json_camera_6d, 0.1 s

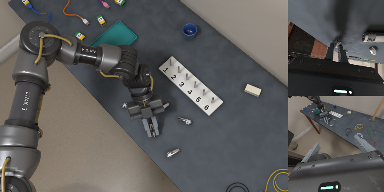R 124 516 562, 6 -64 77, 99 -9 -14, 110. L 30 120 1045, 26 88 40, 96 -27 -2, 15. Camera 1038, -12 -34 -93
{"right": {"position": [0.124, 0.516, 0.562], "rotation": [-0.158, -0.764, -0.626, 0.986, -0.086, -0.144], "gripper": 0.110}, "left": {"position": [0.030, 0.120, 1.045], "rotation": [-0.091, -0.392, 0.915, 0.962, -0.272, -0.020], "gripper": 0.015}}

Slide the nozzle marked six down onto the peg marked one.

{"right": {"position": [0.124, 0.516, 0.562], "rotation": [-0.158, -0.764, -0.626, 0.986, -0.086, -0.144], "gripper": 0.110}, "left": {"position": [0.028, 0.117, 1.037], "rotation": [-0.092, -0.393, 0.915, 0.962, -0.273, -0.021], "gripper": 0.009}}
